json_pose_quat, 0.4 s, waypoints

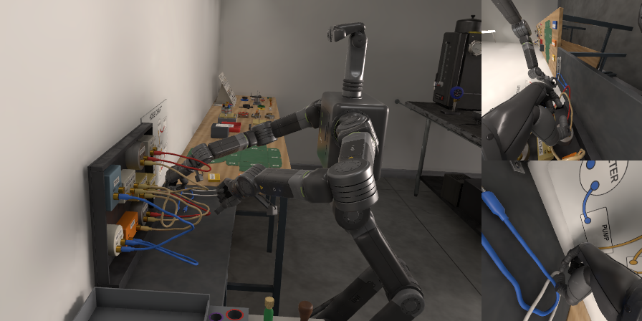R 630 -252 842, 11 -46 -88, 97 23 0, 0, tips 17 36 107, 20 52 108, 6 44 72, -10 40 64, -21 39 58. L 410 215 972, 71 -12 -70, 17 99 0, 10, tips 17 -29 106, 18 -65 108, 7 -44 74, -10 -40 66, -21 -39 60. Base. Camera 309 1445 1513, 3 -96 -29, -100 -4 4
{"right": {"position": [0.630, -0.252, 0.842], "rotation": [0.191, 0.604, 0.759, -0.150], "gripper": 0.000, "thumb": [0.017, 0.036, 0.107], "index": [0.020, 0.052, 0.108], "middle": [0.006, 0.044, 0.072], "ring": [-0.010, 0.040, 0.064], "little": [-0.021, 0.039, 0.058]}, "left": {"position": [0.410, 0.215, 0.972], "rotation": [0.387, 0.078, 0.918, -0.035], "gripper": 0.010, "thumb": [0.017, -0.029, 0.106], "index": [0.018, -0.065, 0.108], "middle": [0.007, -0.044, 0.074], "ring": [-0.010, -0.040, 0.066], "little": [-0.021, -0.039, 0.060]}, "base": [0.000, 0.000, 0.000]}

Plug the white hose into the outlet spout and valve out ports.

{"right": {"position": [0.590, -0.260, 0.914], "rotation": [0.176, 0.616, 0.759, -0.118], "thumb": [0.019, 0.047, 0.102], "index": [0.021, 0.043, 0.103], "middle": [0.006, 0.044, 0.068], "ring": [-0.010, 0.040, 0.060], "little": [-0.020, 0.040, 0.055]}, "left": {"position": [0.410, 0.214, 0.973], "index": [0.017, -0.064, 0.108], "little": [-0.020, -0.039, 0.060]}}
